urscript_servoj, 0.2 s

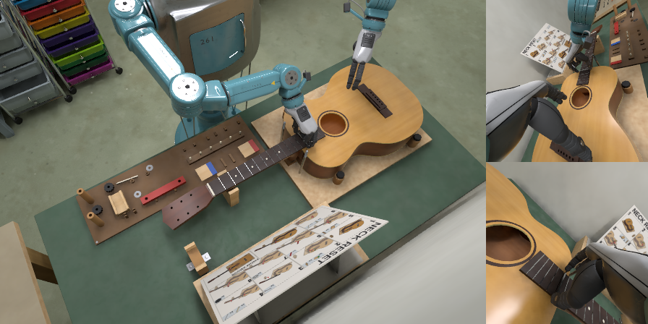R joints 88 1 -93 82 43 -82 86, 537 72 131, 4 0 -100, 100 1 4, 35, tips 14 13 124, 15 79 125, 7 45 62. L joints 80 76 -63 113 95 -64 -9, 461 303 229, 0 0 -100, -71 71 0, 96, tips 15 12 123, 21 -106 124, 4 -106 125. Torso joints 319. Base. Camera 919 -389 1089, -38 24 -89, 52 85 0
servoj([1.5406, 0.0095, -1.6145, 1.4365, 0.7495, -1.4326, 1.4976]) # right
rq_move(163) # right
set_thumb([0.014, 0.013, 0.124]) # right
set_index([0.015, 0.079, 0.125]) # right
set_middle([0.007, 0.045, 0.062]) # right
servoj([1.3889, 1.3198, -1.1056, 1.9751, 1.6666, -1.1247, -0.1600]) # left
rq_move(0) # left
set_thumb([0.015, 0.012, 0.123]) # left
set_index([0.021, -0.106, 0.124]) # left
set_middle([0.004, -0.106, 0.125]) # left
set_torso([0.319])
set_base([0.000, 0.000, 0.0000])

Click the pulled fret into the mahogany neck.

servoj([1.5379, 0.0074, -1.6171, 1.4359, 0.7410, -1.4331, 1.5061]) # right
rq_move(203) # right
set_thumb([0.015, 0.021, 0.123]) # right
set_index([0.016, 0.071, 0.124]) # right
